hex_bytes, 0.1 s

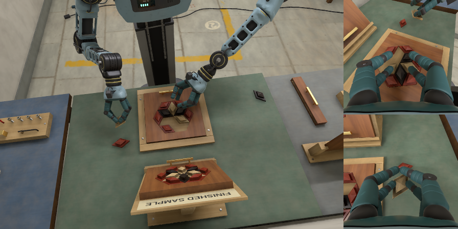R -242 733 396, 4 70 -72, -100 0 -6, 0, tips 19 -10 128, 19 6 127, -19 18 131, -19 -18 131. L 1 725 470, -68 60 -42, -51 1 86, 32, tips 19 24 131, 19 -24 131, -19 -24 131, -19 25 131. Base. Camera 1653, -4 87 49, 100 4 0

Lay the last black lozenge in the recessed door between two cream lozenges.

8176E781277A7F887EFFF8008008008008008008008008008008008007AC7AC79B8AA7F6777B71800800800800800800800800800800800800800800800
